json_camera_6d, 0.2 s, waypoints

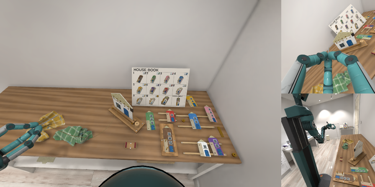R -351 116 392, 44 -48 76, 28 88 39, 0, tips 0 -9 152, 7 4 152, -6 4 152. Base. Camera 755, 0 -69 -72
{"arm": {"position": [-0.351, 0.116, 0.392], "rotation": [0.855, -0.044, -0.518, 0.281, 0.877, 0.389], "gripper": 0.000, "thumb": [0.000, -0.009, 0.152], "index": [0.007, 0.004, 0.152], "middle": [-0.006, 0.004, 0.152]}, "base": [0.000, 0.000, 0.000]}

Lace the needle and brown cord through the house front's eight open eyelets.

{"arm": {"position": [-0.317, 0.119, 0.449], "rotation": [0.825, -0.023, -0.564, 0.285, 0.880, 0.381], "gripper": 0.000, "thumb": [0.000, -0.003, 0.149], "index": [-0.002, 0.000, 0.147], "middle": [0.001, -0.001, 0.147]}, "base": [0.000, 0.000, 0.000]}
